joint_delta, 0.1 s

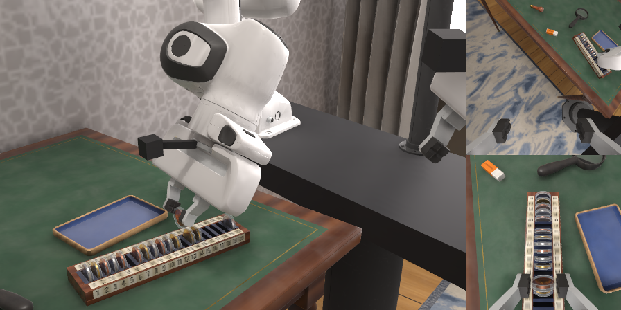R joints 33 30 9 119 -79 28 -66, 522 48 74, 55 -3 -83, -6 -100 0, 31. L joints -27 -22 12 155 59 41 91, 486 424 253, 44 -39 -81, -52 -84 13, 80. Camera 882 616 435, -58 -72 -38, -78 63 0

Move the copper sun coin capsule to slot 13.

R502507498497492499508494
